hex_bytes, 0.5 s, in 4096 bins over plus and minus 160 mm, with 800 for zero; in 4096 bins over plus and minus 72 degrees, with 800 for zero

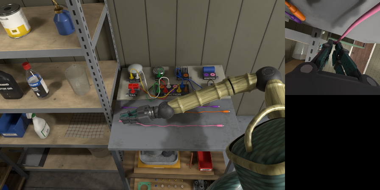R -179 964 729, -95 31 7, -7 1 -100, 10. Base. Camera 1845, -6 73 68, 100 9 0

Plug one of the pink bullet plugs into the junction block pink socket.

60B6C35C37919337C8FFF800800800
